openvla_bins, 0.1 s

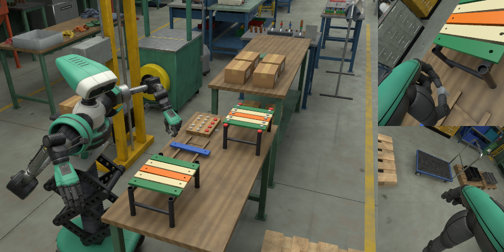R -418 261 1355, 2 87 49, 52 41 -75, 96, tips 15 -12 123, 21 106 124, 4 106 125, -13 107 122, -28 104 102. L -90 52 1915, 2 88 48, -62 -37 69, 5, tips 18 -32 106, 19 -60 108, 6 -45 63, -10 -42 56, -22 -42 51. Base. Camera 1179, -2 -88 -48

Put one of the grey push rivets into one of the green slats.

128 128 128 128 128 128 255 128 128 128 128 128 128 128 128 128 128 128 128 128 128 128 118 135 114 127 129 129 0 128 128 128 128 128 128 128 128 128 128 128 128 128 128 128 128 128 128
